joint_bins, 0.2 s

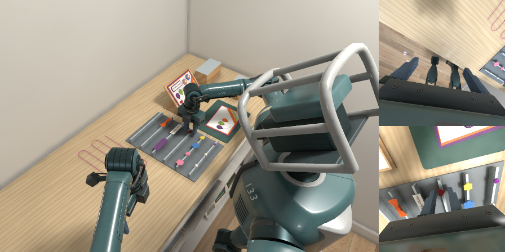R joints 30 73 -37 108 -105 89 -44, 389 -399 33, 0 1 -100, -95 31 1, 29. L joints 101 35 -83 109 -77 100 -104, 402 110 229, 0 0 -100, 0 -100 0, 110. Torso joints 421. Base. Camera 173 421 920, 18 -68 -71, -96 -29 2

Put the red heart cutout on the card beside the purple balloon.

128 128 128 128 128 128 128 31 128 128 128 128 128 128 128 255 128 128 128 128
